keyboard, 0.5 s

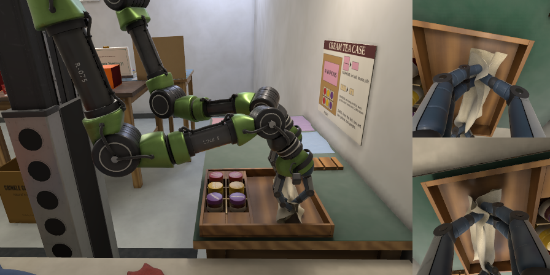R 202 431 627, 0 100 0, -99 0 13, 0, tips 0 -4 141, 12 7 144, -12 8 145. L 227 430 804, -2 100 0, 100 2 1, 0, tips 0 4 141, 12 -7 144, -12 -7 145. Base. Camera 487, -2 35 93, 100 5 0

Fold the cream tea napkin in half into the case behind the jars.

R> a26 r42 w1 index 0 -1 0 middle 0 -1 0 L> a30 r41 w2 l1 thumb 0 -1 -1 index 0 1 0
